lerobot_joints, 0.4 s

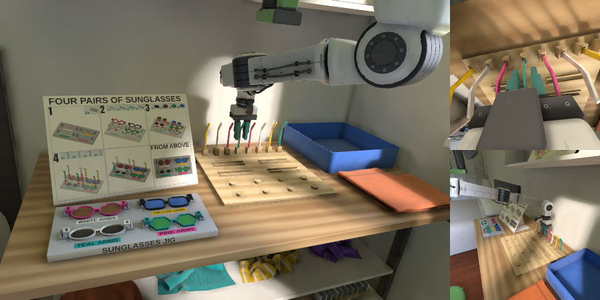R joints -31 75 90 41 -80 -77 -18, 973 66 92, 3 0 -100, 12 -99 0, 25. Torso joints 461. Base. Camera -172 419 508, 90 -23 -37, -21 -97 9
{"j1.pos": -31.2, "j2.pos": 75.1, "j3.pos": 90.0, "j4.pos": 41.1, "j5.pos": -79.8, "j6.pos": -77.2, "j7.pos": -17.6, "grip.pos": 27, "t1.pos": 461.2, "forward.pos": 0.0, "left.pos": 0.0, "turn_left.pos": 0.0}

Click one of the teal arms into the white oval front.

{"j1.pos": -31.1, "j2.pos": 74.9, "j3.pos": 90.2, "j4.pos": 40.8, "j5.pos": -79.9, "j6.pos": -76.7, "j7.pos": -17.4, "grip.pos": 0, "t1.pos": 461.7, "forward.pos": 0.0, "left.pos": 0.0, "turn_left.pos": 0.0}
